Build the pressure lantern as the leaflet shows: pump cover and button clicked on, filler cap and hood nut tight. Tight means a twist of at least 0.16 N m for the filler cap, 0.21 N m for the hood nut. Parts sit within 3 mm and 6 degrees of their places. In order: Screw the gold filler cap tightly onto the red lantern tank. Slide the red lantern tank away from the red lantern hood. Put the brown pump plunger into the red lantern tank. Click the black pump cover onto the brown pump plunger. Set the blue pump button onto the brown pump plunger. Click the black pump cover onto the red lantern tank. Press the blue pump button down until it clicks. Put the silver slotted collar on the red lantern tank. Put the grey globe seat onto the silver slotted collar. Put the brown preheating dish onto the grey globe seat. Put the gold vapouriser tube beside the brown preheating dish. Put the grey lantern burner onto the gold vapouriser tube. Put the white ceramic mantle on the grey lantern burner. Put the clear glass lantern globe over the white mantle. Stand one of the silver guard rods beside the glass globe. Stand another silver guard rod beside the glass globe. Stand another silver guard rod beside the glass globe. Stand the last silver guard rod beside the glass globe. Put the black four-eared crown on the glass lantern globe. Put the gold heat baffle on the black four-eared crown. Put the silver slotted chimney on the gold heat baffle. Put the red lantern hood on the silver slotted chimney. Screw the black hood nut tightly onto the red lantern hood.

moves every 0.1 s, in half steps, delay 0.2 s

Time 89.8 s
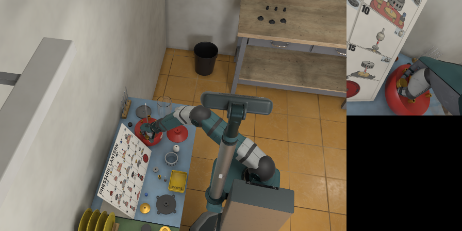C555 R458919507498600498423500564011t509529623i516565625m506545563e528799458

hold
Rt514525491
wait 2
R504496504t507513497i501486496
R505494506t495500500i500501500
Rt491496500i500504500
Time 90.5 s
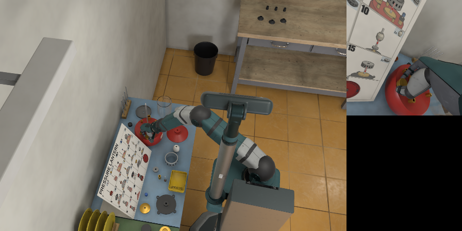C555 R458919507498600498423500564010t518530624i516563625m506545563e528799458

R504494504500500500500t491495499i501506500
R502498504502496499500t494492499i500510500m500499503
R500502500505492497500t499492500i499508500m500499507
R499502498508484494500t502494501m500498507
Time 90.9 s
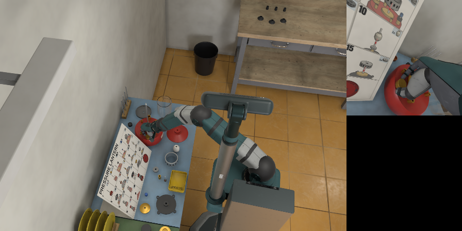C555 R459918508498600498424500565017t512524624i517568625m506545563e528798458

R497500495513478489500t504498501i499501500m500499507
R497500495517472489500t503501500m500500505
R497500495519468488500
R498500496522468489500t501501500
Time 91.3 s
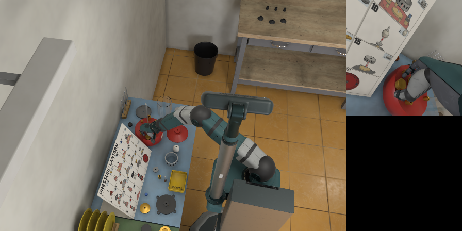C555 R458919507503600505416500555026t513518624i516575625m506543571e528798458

R498500496522468491500m500500501
R500500496522470491500
R502500495522470491500
R500500496523472493500
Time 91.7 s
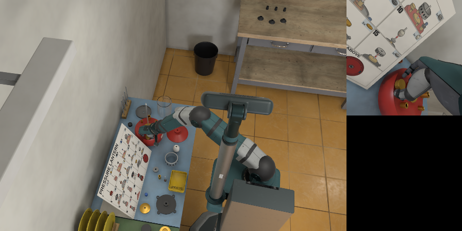C555 R458919507507597521406500534025t515519624i516575626m506543574e527798457

R500500496521476497500
R501502497516482497500
R501500497510490497500
R501500497504496500500
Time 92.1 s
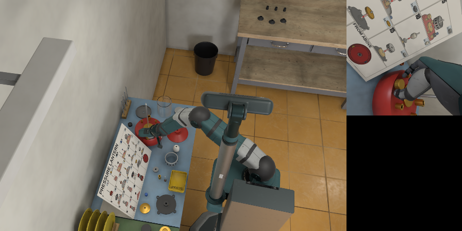C555 R458919507506593537401500516025t515519624i516575626m506543574e526798456

hold
hold
R501500502500500500500
Rt500505500i499495500
hold
